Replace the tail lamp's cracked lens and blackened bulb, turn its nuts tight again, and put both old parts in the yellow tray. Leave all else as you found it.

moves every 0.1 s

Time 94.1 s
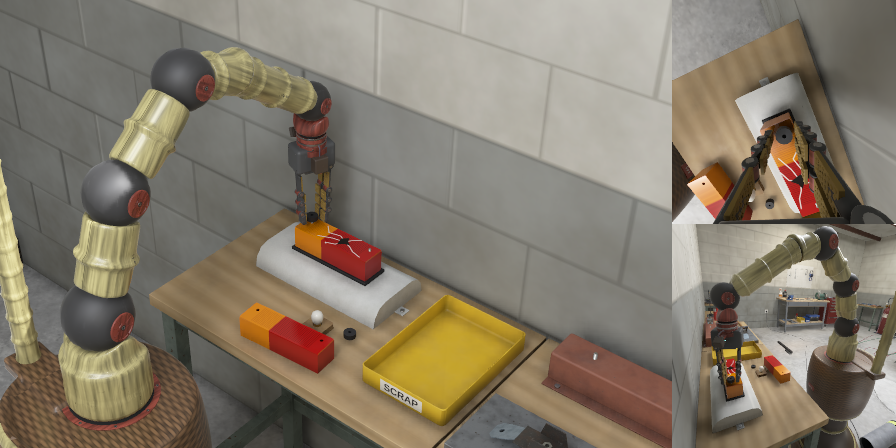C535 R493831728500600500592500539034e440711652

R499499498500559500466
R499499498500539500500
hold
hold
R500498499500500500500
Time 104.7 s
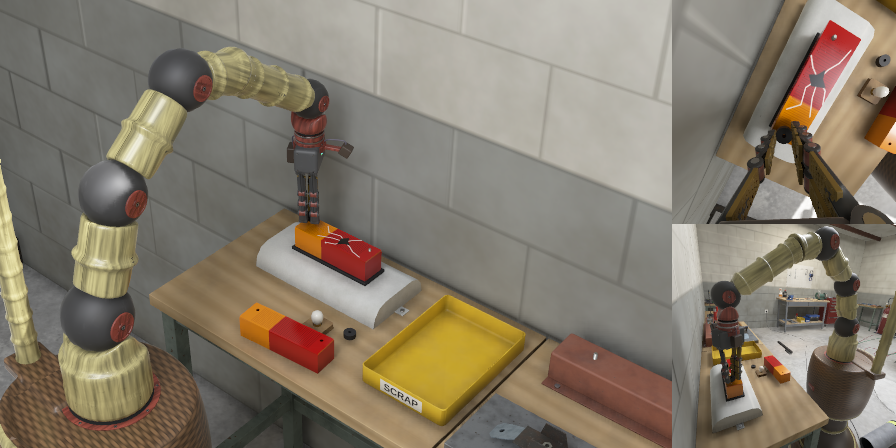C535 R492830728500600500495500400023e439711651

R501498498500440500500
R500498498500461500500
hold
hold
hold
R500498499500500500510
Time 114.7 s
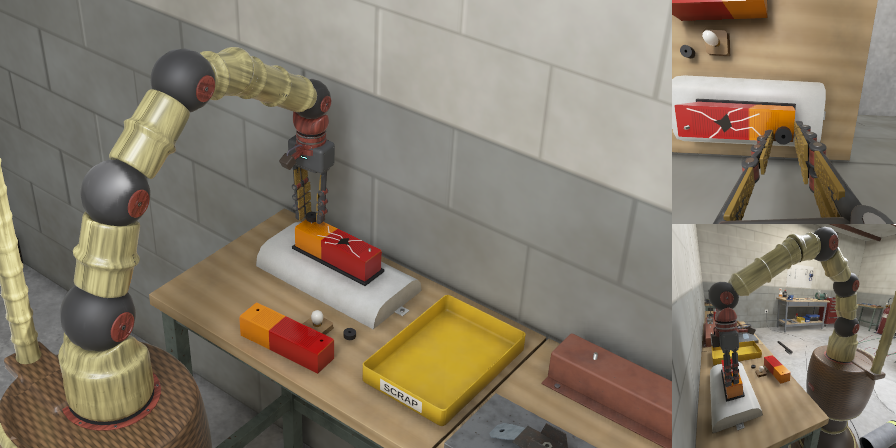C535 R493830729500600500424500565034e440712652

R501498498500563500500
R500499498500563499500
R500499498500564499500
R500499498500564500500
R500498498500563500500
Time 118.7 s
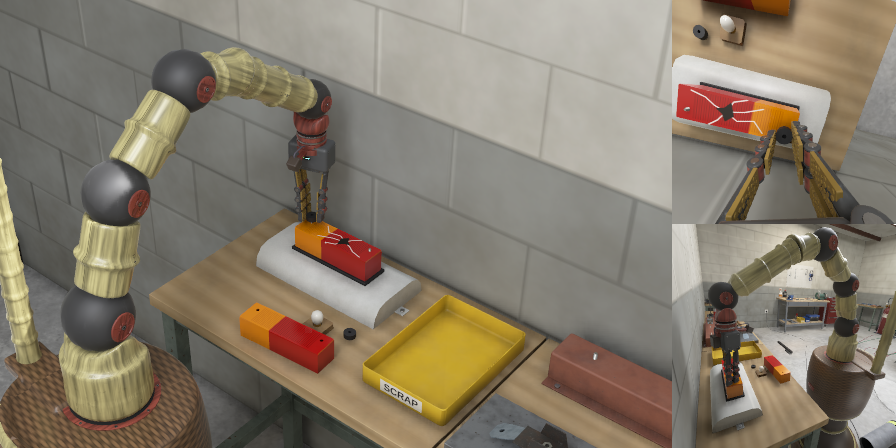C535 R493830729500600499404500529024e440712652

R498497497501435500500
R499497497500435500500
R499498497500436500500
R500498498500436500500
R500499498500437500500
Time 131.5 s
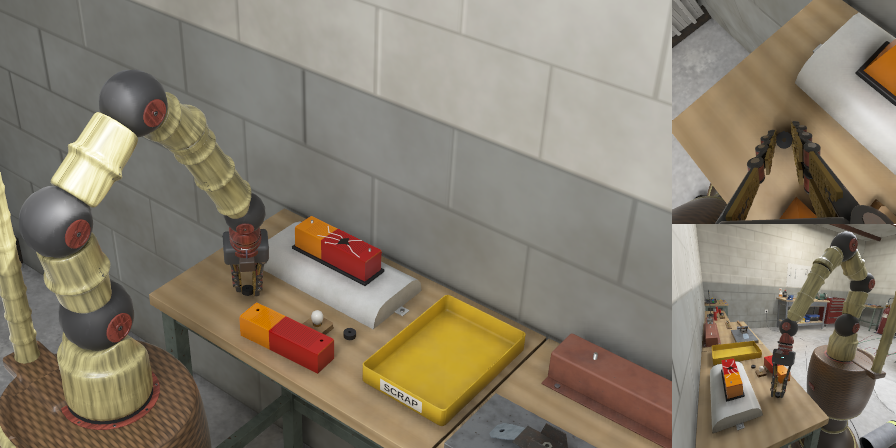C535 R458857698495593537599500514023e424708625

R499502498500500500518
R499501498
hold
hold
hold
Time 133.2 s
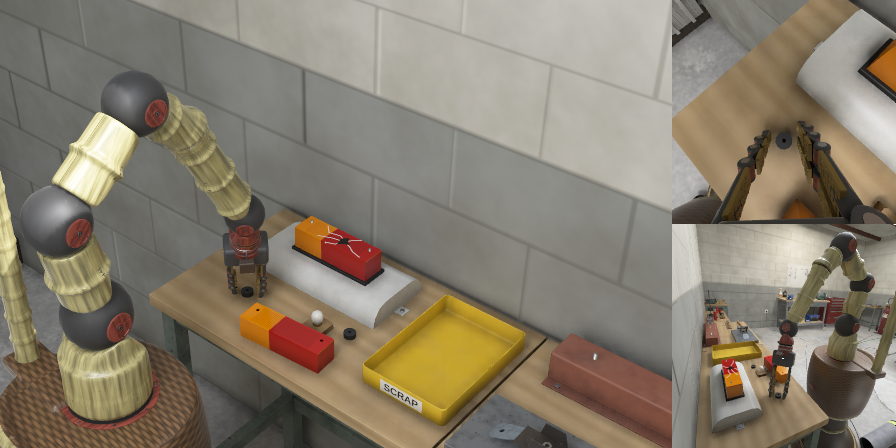C535 R458858698495593537599500514042e425709626

R500493498494496498500
R500488498489493497500
R500484499485490496500
R503479500481488494500
R507473500479486493537
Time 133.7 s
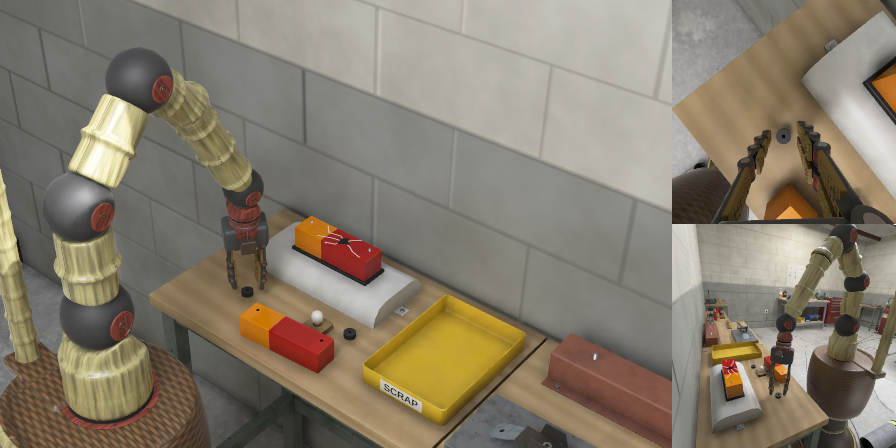C535 R458852698497599517596498527042e426701633

R516466502480485492500
R525459505483485491500
R534456508486485490500
R539455511487485490500
R544461513487485490500
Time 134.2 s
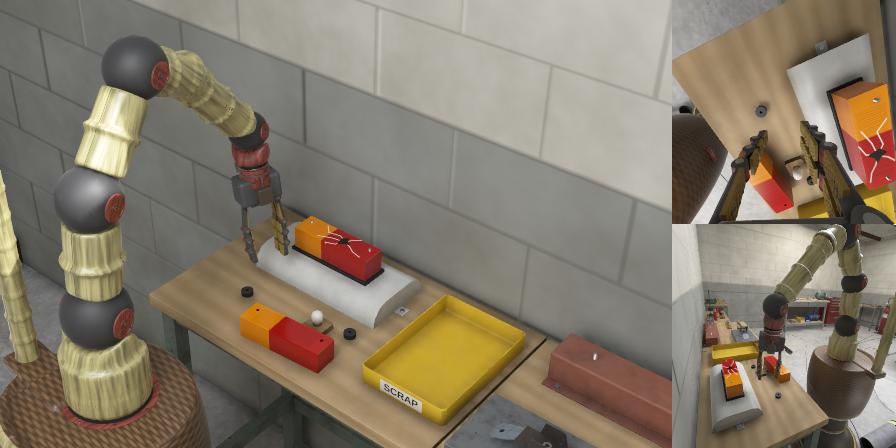C535 R472833702513599490585494552057e424699638

R548469515487485491500
R553480516487485491500
R557488518487486491500
R552495516487487492500
R544498513489489494500
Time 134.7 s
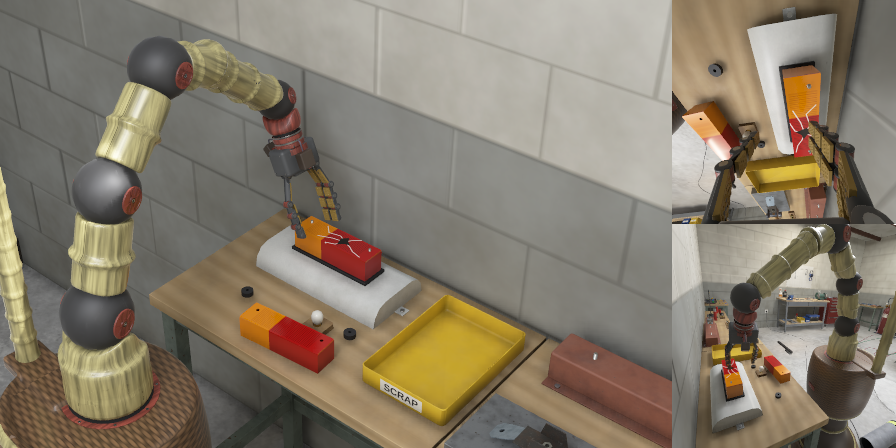C535 R498824711531591473569497572079e432706651

R530500508493493496500
R517500503496496497500
R507499500
hold
hold
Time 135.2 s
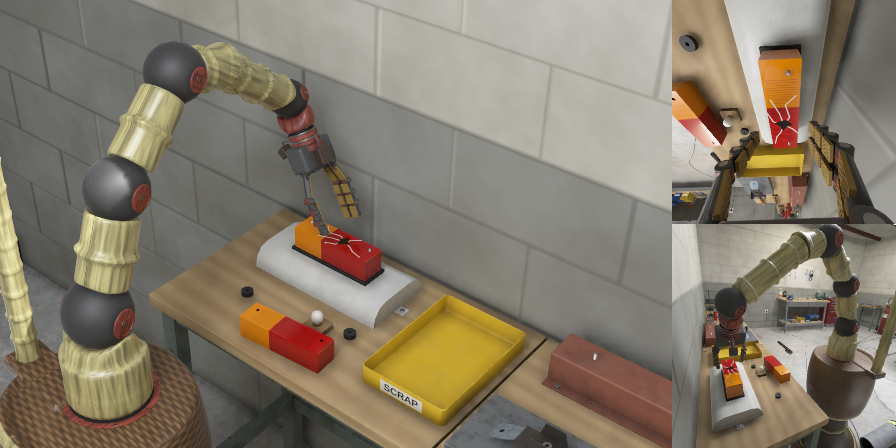C535 R506825714537588469564500577079e436710657

hold
hold
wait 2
R500503498
R500508498
R500516498
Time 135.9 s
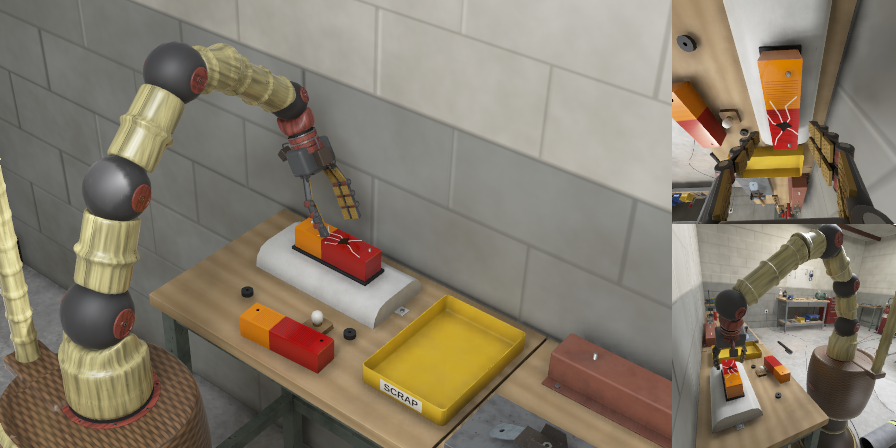C535 R506826714537588469564500577079e436711657

R500521498
R500525498
R500523498
R500518499
R500511498
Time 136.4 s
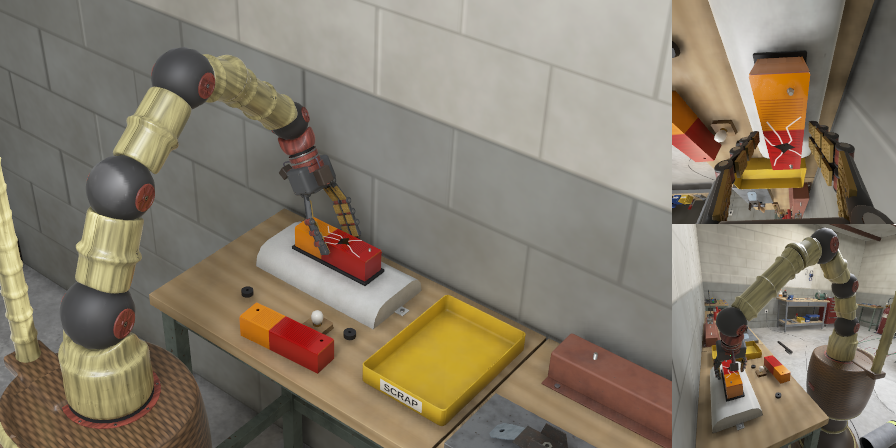C535 R507838714537588469564500577079e439716661

R500505498
hold
R499498499
R499498499500500500473
hold
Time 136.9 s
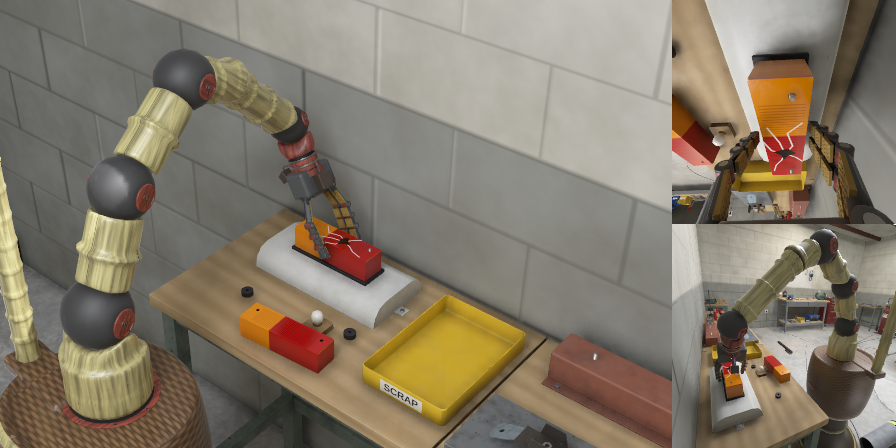C535 R507840714537588469564500577079e439716662

hold
hold
hold
hold
hold
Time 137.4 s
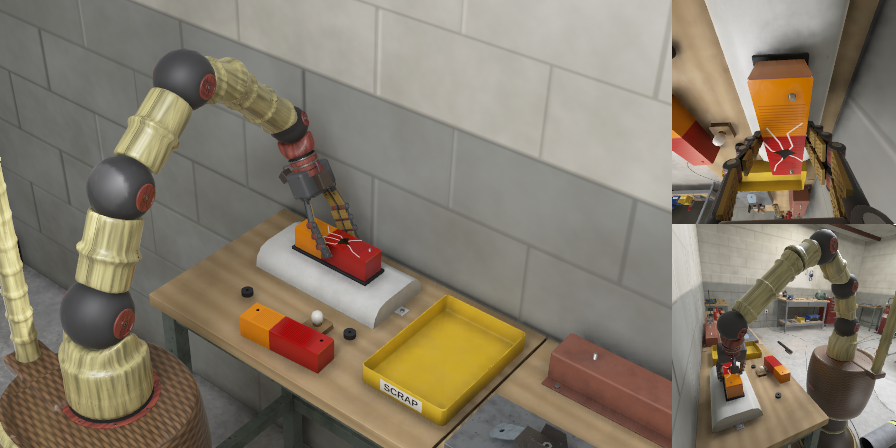C535 R506840714537588469564500577066e439716662

hold
hold
hold
R500498499500500500495
hold
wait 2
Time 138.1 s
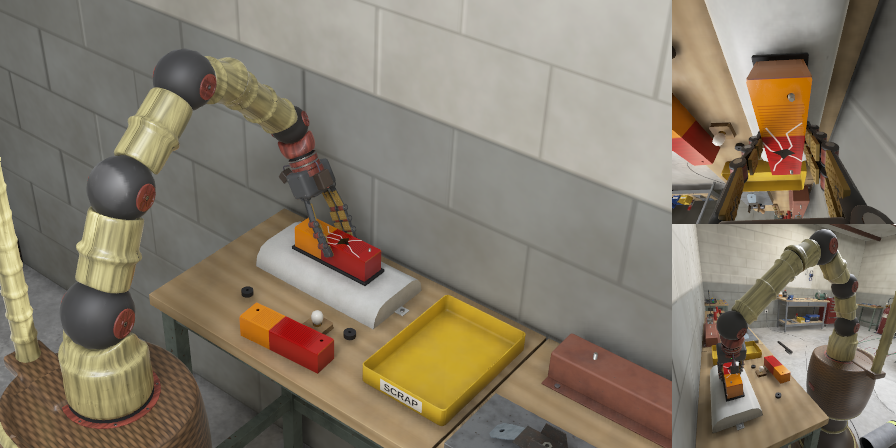C535 R507840714537588469564500577055e439716662

hold
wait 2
R500495498
R500491498
R500482499
R500474498500499500500
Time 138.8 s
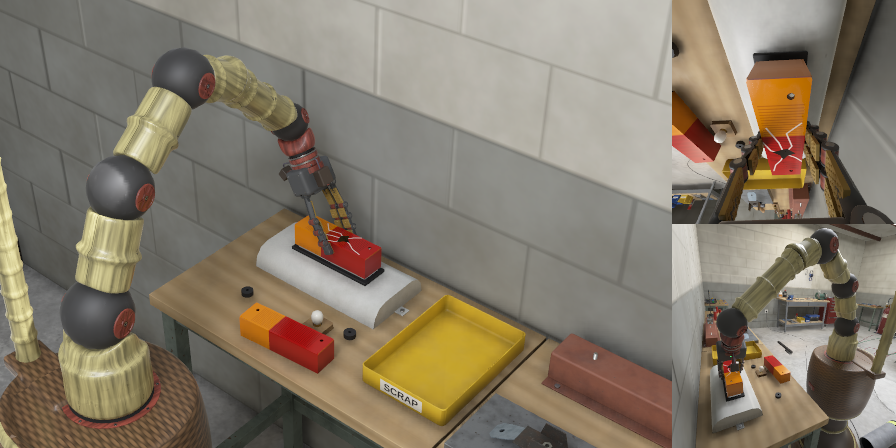C535 R507837714537588469564500577055e438715661

R502465496500498500500
R506462490500495500500
R515468479500490500500
R524477468500483500500
R532488456500477500500
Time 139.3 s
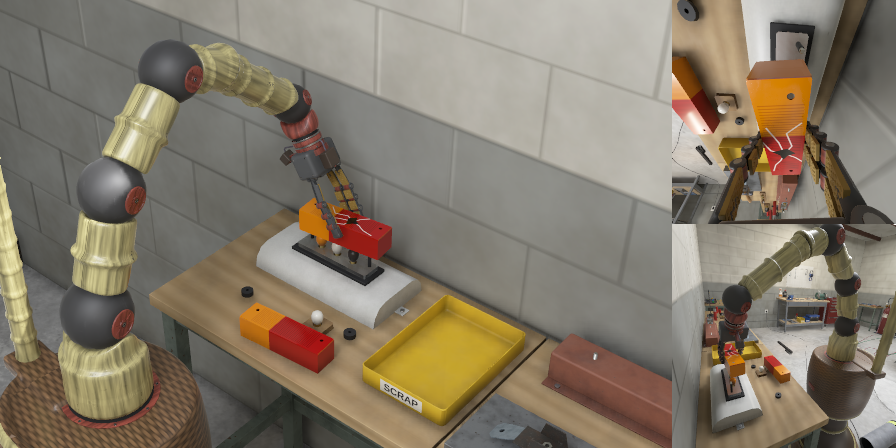C535 R512822706541588475552500585055e435706649

R537494449500473500500
R539498446500471500500
R539499446500471500500
R538500447500471500500
R537502449500472500500
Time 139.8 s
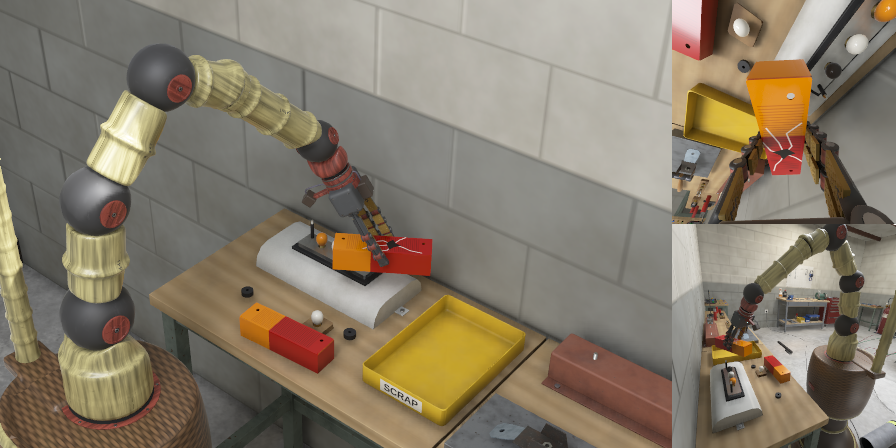C535 R532822681548588498504500600055e436698627

R531503457500477500500
R524505466499482500500
R520505473499485499500
R518506474500485499500
R517507474500486500500
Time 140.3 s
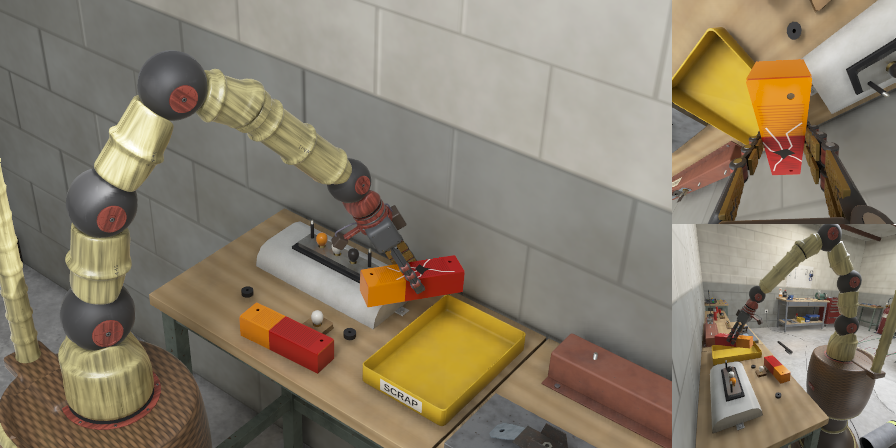C535 R545825663546588514471499596055e442696618

R517506475500486500500
R517507477499487499500
R516508477499487499500
R516509475500485499500
R520509471500482499500
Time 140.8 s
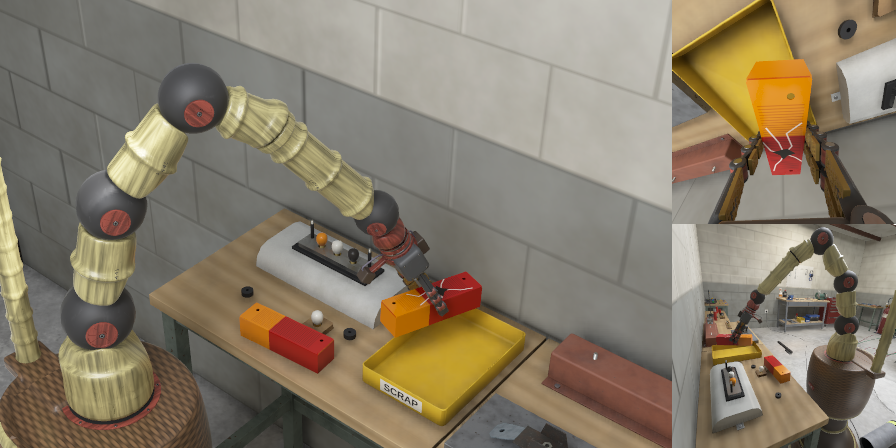C535 R555830651541588524449500586055e451700612

R523512467500481499500
R522515468500482500500
R519517472500484500500
R512514481500488499500
R505509490
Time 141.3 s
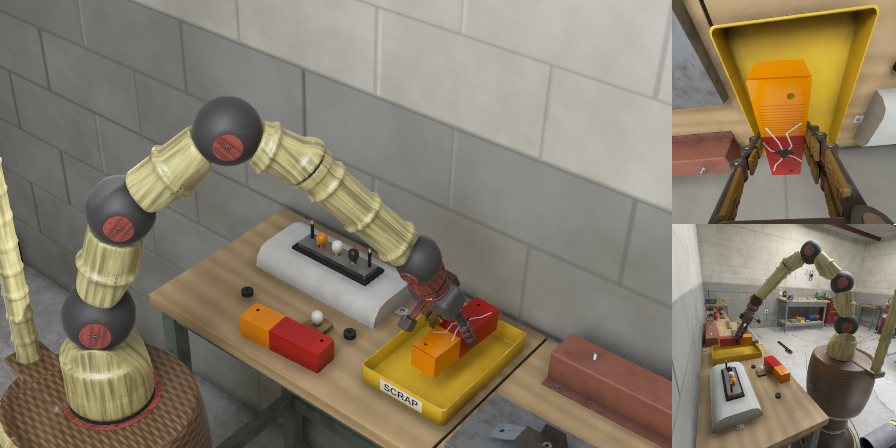C535 R566838636532588536426499567055e464709604

R500504497
R498500500499500499500
hold
R499498500500499500500
hold
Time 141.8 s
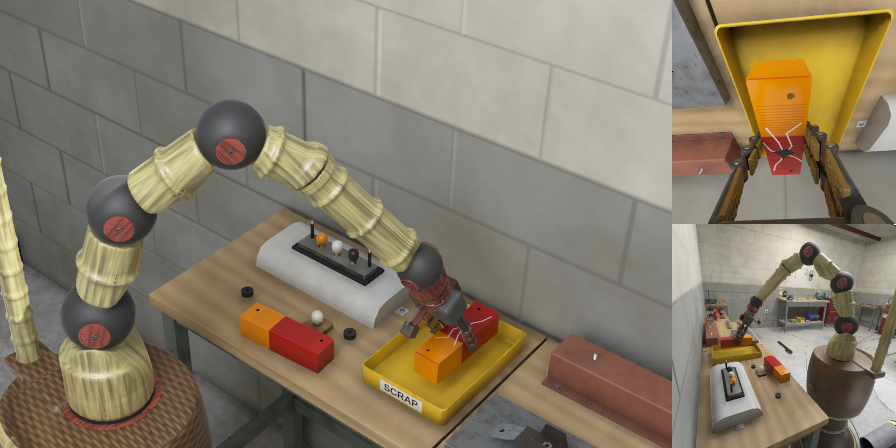C535 R566840636532588536425501566055e465710604

hold
hold
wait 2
R498498500
R497497501
hold
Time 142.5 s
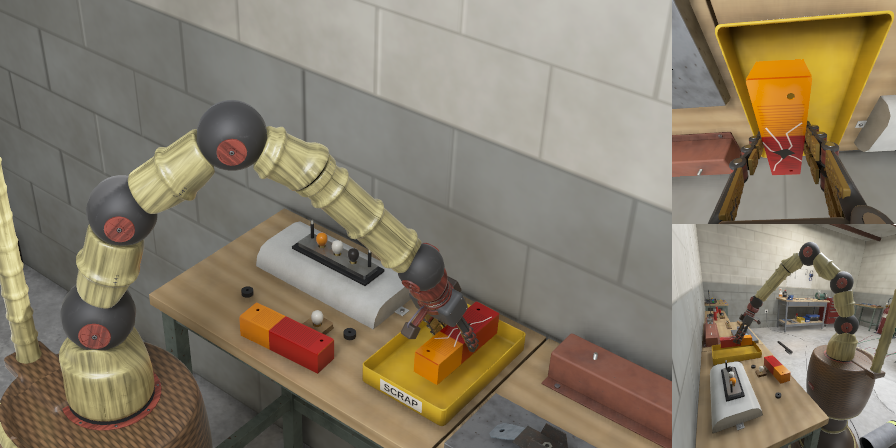C535 R566840636532588536425500566055e465710604

hold
hold
R499503500
R499510499
R499520499
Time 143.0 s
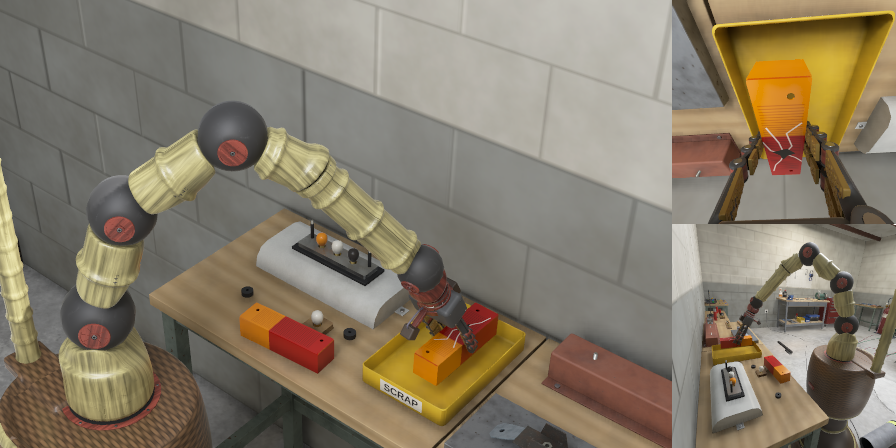C535 R566842636532588536425500566055e466711604

R499525499
R498525499
R498519499
R498512499500500500500
R499506499500500500517
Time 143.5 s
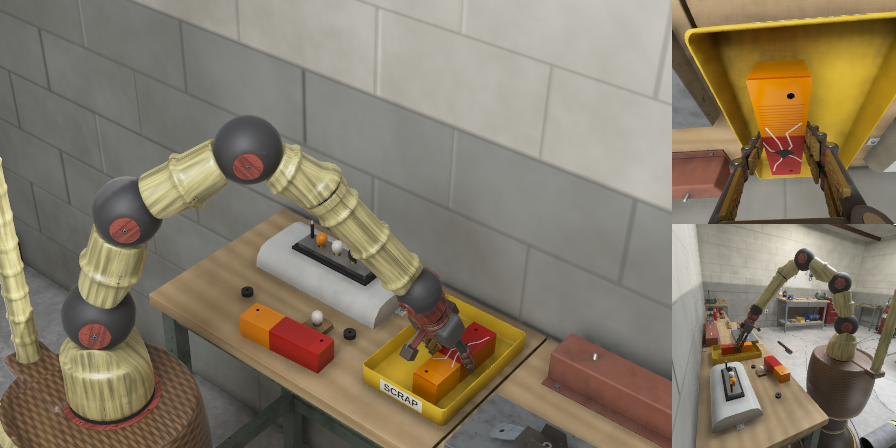C535 R566853636532588536425500566055e471717604

R499501500
hold
hold
hold
hold
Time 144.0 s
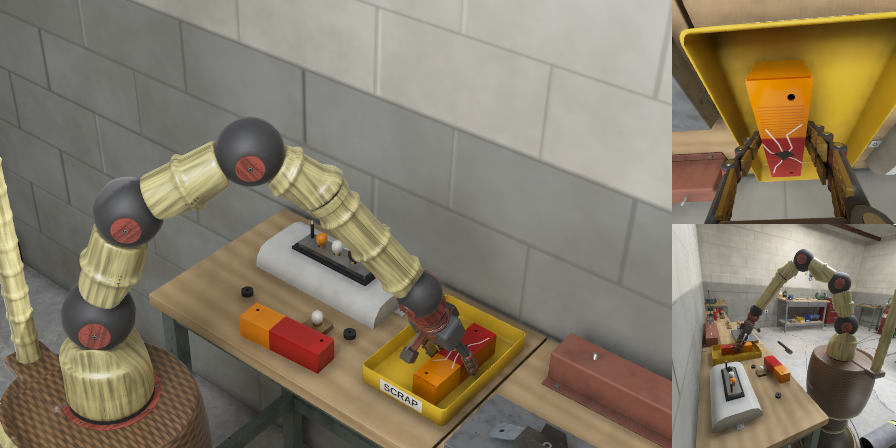C535 R566854636532588536424500566072e472718604

hold
hold
hold
R499492500
R499485500
R497474502500502500500e486493502
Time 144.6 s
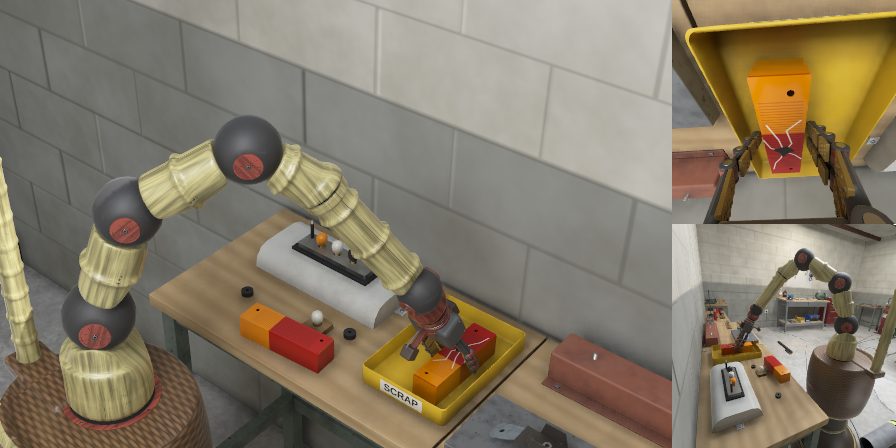C535 R566851636532588536425500566072e470716604

R494467506501504501466
R487463516502509502500
R482462525502515503500
R475468536503521505500
R472472542505525505500
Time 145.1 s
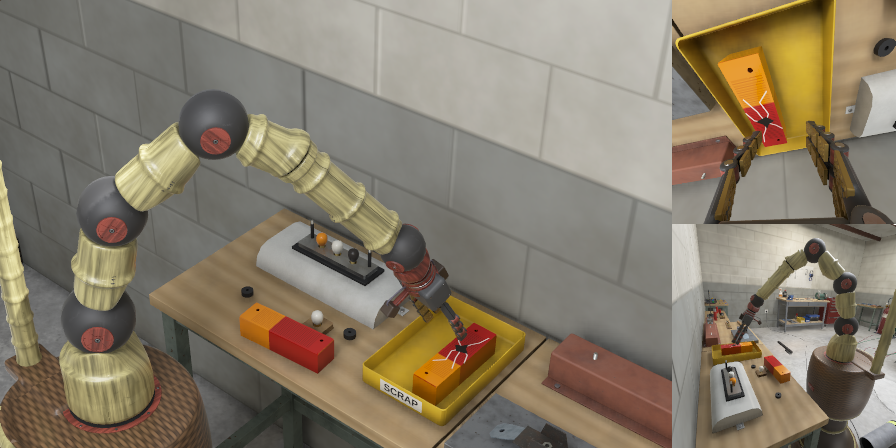C535 R559835645535588532440495580068e456706608

R471476541506525504500
R473478537506523504500
R475479535506521504500
R476483534505521505500
R476486533505520506500
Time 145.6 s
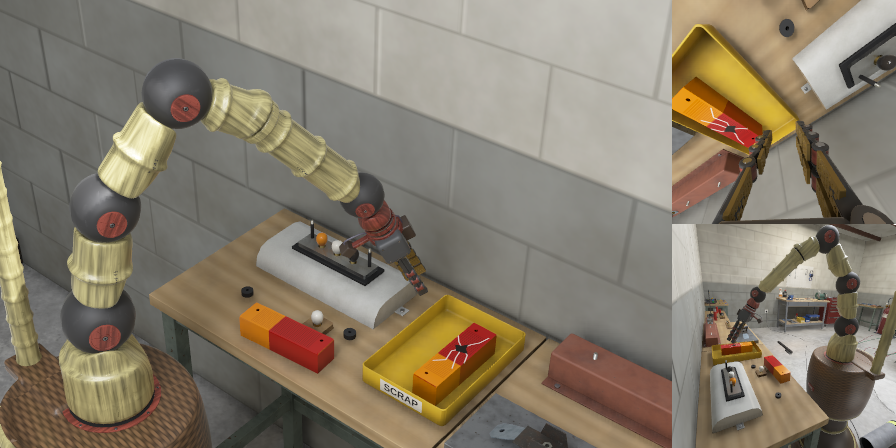C535 R546825665541588525477484596038e443697616

R474489537504522509500
R470492541504524514500
R467497546502527518500
R465501548500528521500
R465504548498529522500
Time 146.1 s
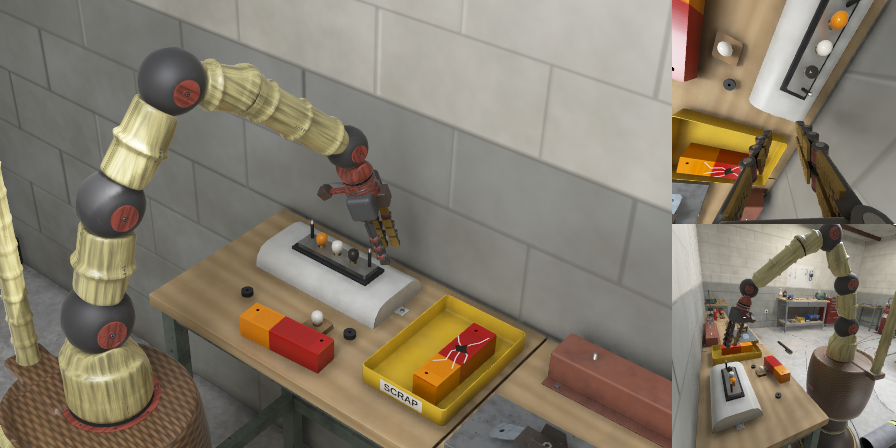C535 R530822686526596513524481595038e441698626

R465505547497529521500
R469506541497526518500
R475507532497520514500
R483507520498513510500
R491506509499507506500
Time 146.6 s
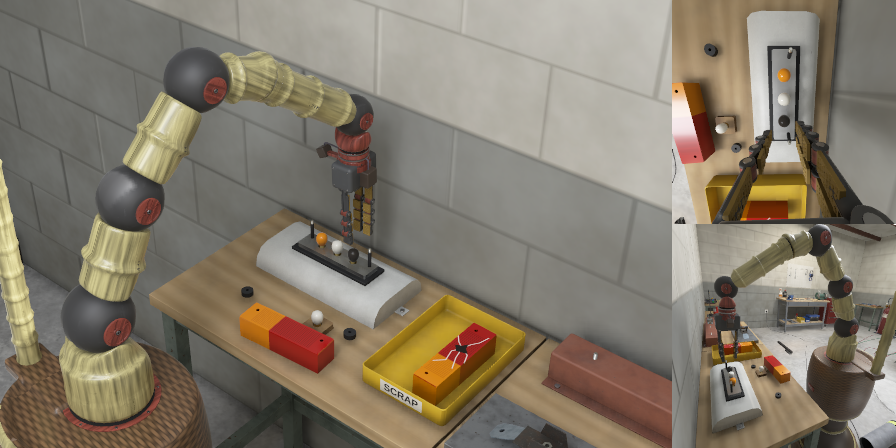C535 R516826706502600500562499579038e448706641

R497504502
R499501499501501501500
hold
hold
hold
hold
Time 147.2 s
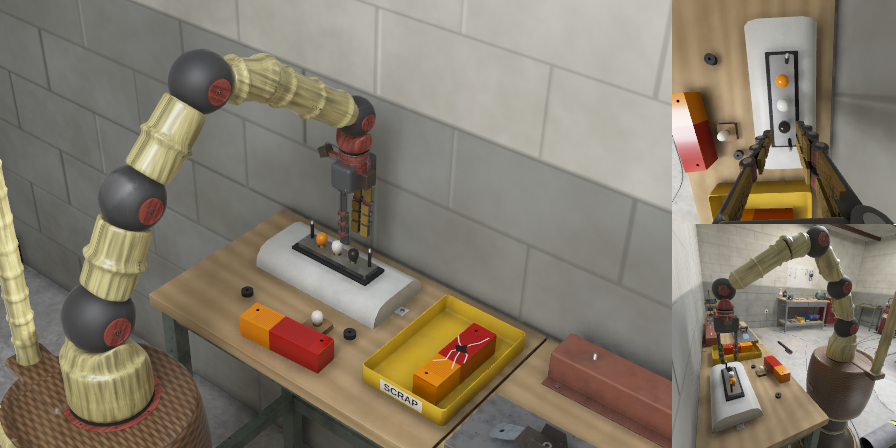C535 R515827706500600500564500577038e449707642

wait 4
R501498498
R501499497
hold
hold
hold
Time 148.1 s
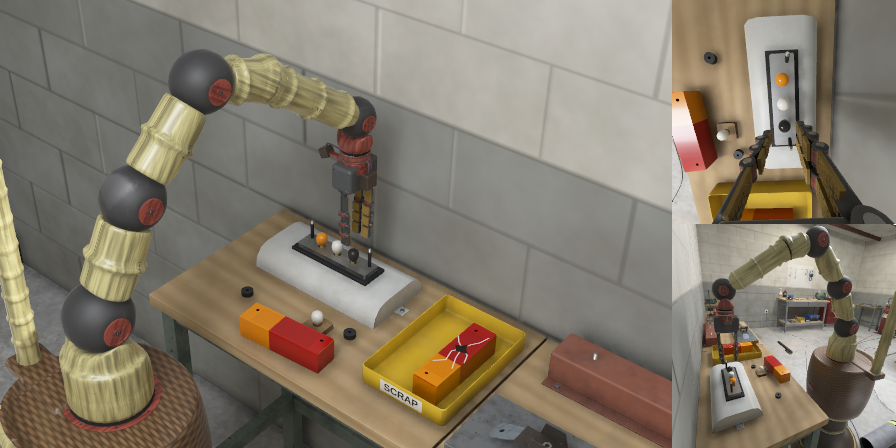C535 R516828706500600500564500577038e449707642

R500502499
R500507499
R500515498
R501520498
R501523498
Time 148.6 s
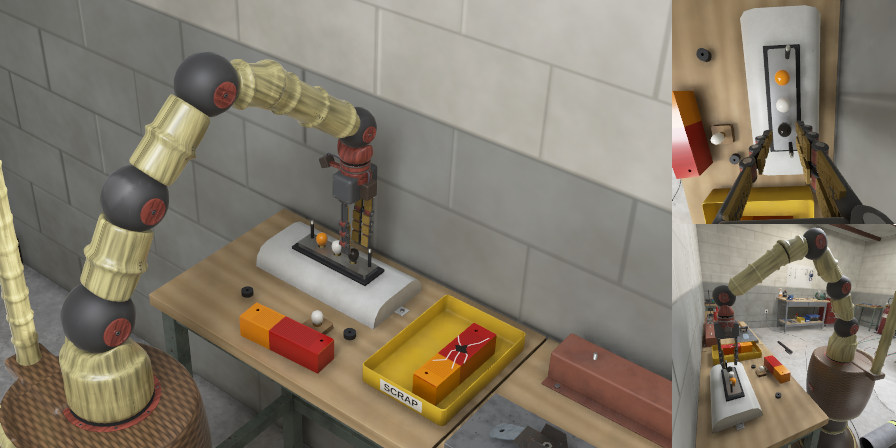C535 R516835706500600500564500577038e451709644

R501522498
R500517498
R499511498e508506508
R500504498e506503506
R500500499e504503505
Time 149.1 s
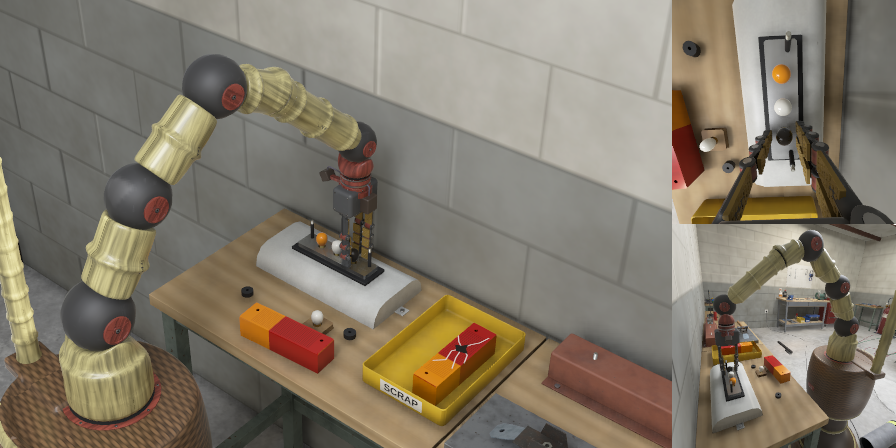C535 R516842706500600500564500577038e454711647

Re503504504
R500498499500500500480
hold
hold
hold
hold
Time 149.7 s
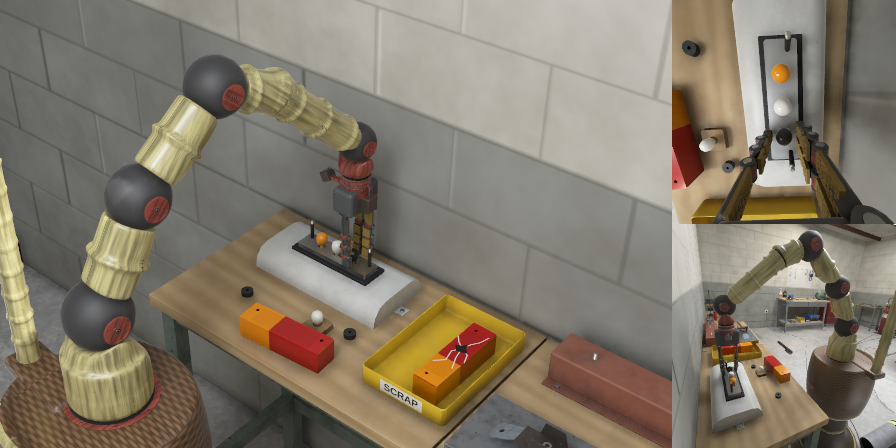C535 R516842706500600500564500577036e454712647

hold
hold
hold
hold
R499498499500500500493
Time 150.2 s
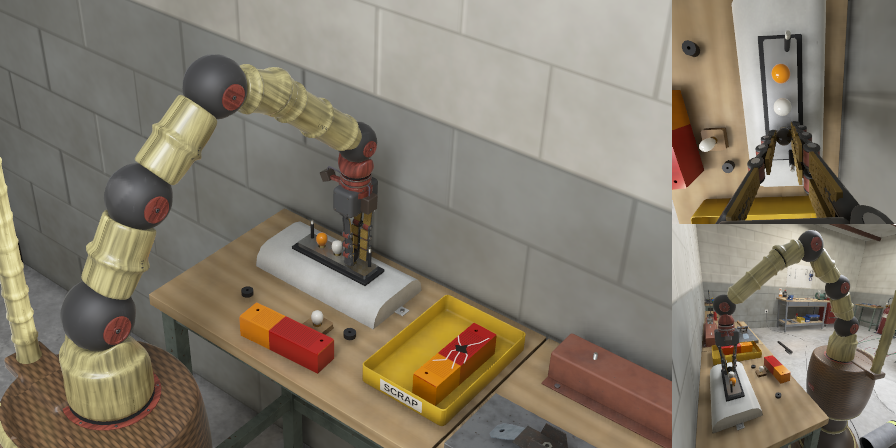C535 R516842706500600500564500577023e454712647

R499498499500500500504
hold
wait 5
R499497498
R499495498
R499492498
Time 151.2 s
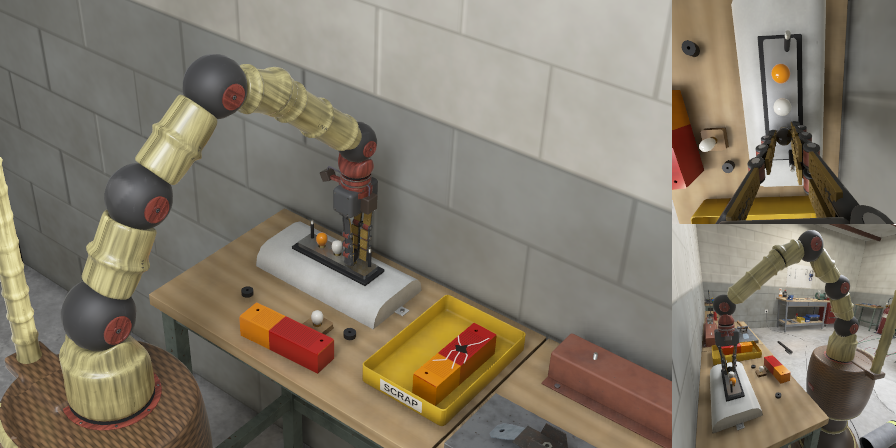C535 R516842706500600500564500577022e454711647

R499487499
R499478499
R500475498
R502471496501498500500
R505468493501495499500
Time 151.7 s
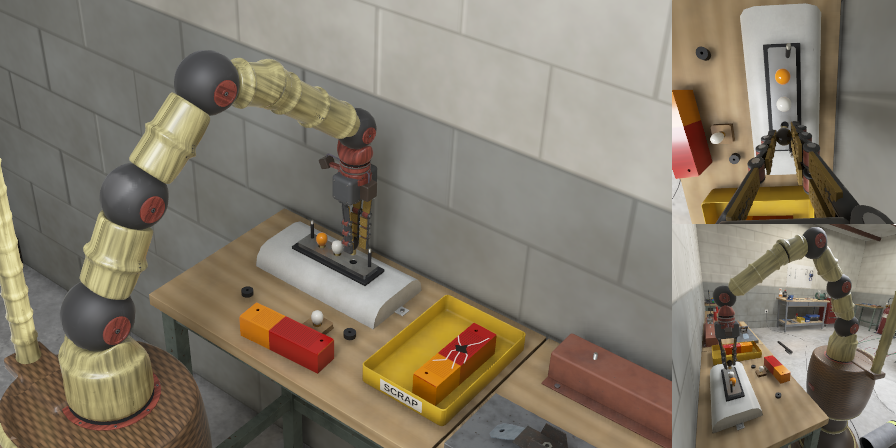C535 R516832705500600501563500578022e451708643

R510470482503489497500
R515478470505481495500
R522488458507472492500
R527496450507467488500
R529502448506465486500
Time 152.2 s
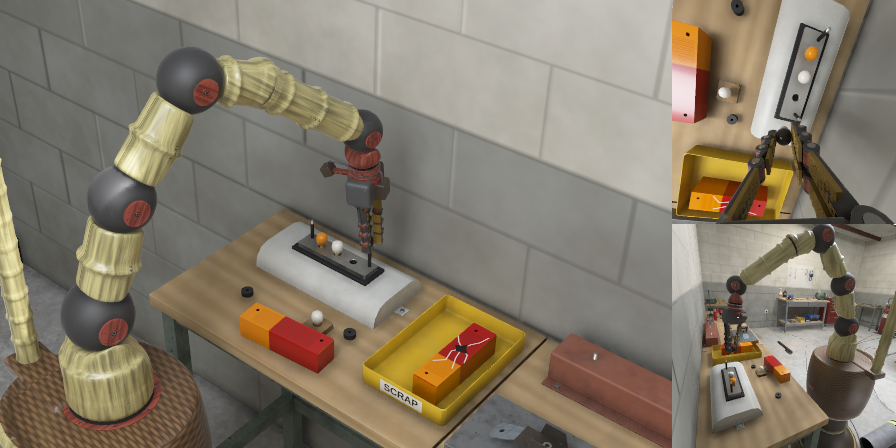C535 R525823690509599512529486595022e446700629

R527505450505466485500
R524509455503469486500
R521512460502472486500
R519514464501473486500
R517517467501475485500
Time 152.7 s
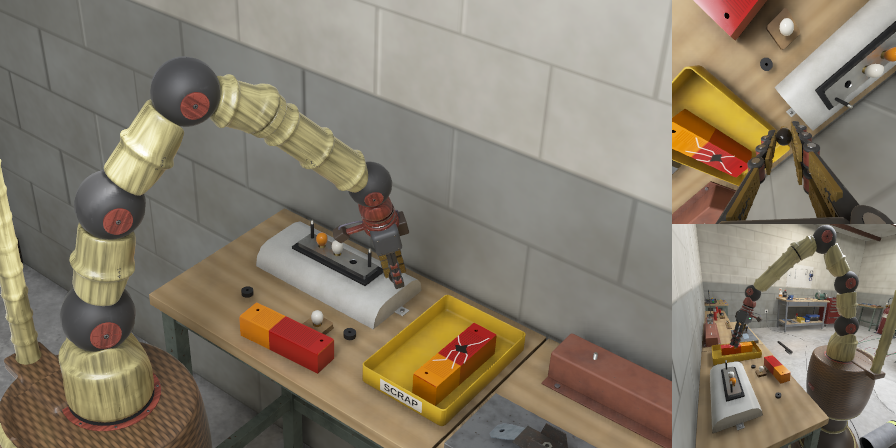C535 R538829668523594527473479594022e447699617

R517519468500476485500
R515522468499477485500
R516523469499478484500
R515525470499478484500
R512528475499481486500
